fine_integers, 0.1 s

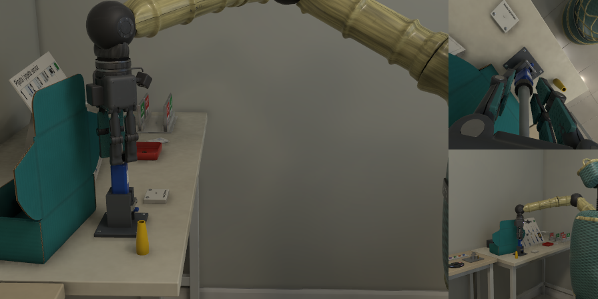R 793 -30 158, 0 0 -100, -68 74 0, 38. Camera 436 925 485, 15 -94 -31, -99 -16 1
79309,-3018,15817,-11395,29253,-18,3850

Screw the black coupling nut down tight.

79262,-2977,15781,-12535,28784,-11,3847
